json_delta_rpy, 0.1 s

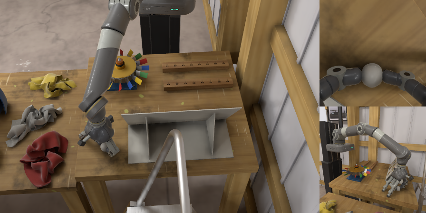R 789 -159 8, 0 -1 -100, -63 -78 1, 28, tips 0 -28 158, 30 113 167, 0 24 159, -30 114 166. Base. Camera 1544 160 1217, -63 -7 -77, -8 100 -3

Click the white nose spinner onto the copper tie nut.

{"arm": {"position": {"x": 0.3, "y": 0.6, "z": 4.1}, "grip": 0.08, "thumb": {"thumb_x": 0.0, "thumb_y": 1.6, "thumb_z": -0.9}, "index": {"index_x": 0.0, "index_y": -1.6, "index_z": 1.1}, "middle": {"middle_x": 0.0, "middle_y": -1.1, "middle_z": -0.4}, "ring": {"ring_x": 0.0, "ring_y": -2.0, "ring_z": 1.0}}}
